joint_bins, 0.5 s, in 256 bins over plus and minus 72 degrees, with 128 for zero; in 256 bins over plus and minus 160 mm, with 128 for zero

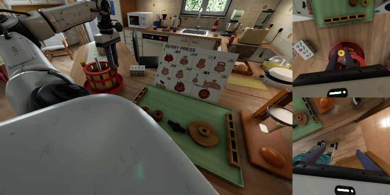R joints -12 131 47 106 138 -102 43, 329 -280 347, 0 0 -100, 0 -100 0, 128. L joints 54 113 -45 91 -77 100 -73, 249 630 196, 0 0 -100, -84 -54 0, 27. Torso joints 397. Base. Head 58 44. Camera 113 70 470, 38 61 -69, 85 -53 0

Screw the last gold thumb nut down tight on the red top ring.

128 128 128 128 128 128 128 255 135 126 125 128 125 131 24 31 129 128 128 128 128 128
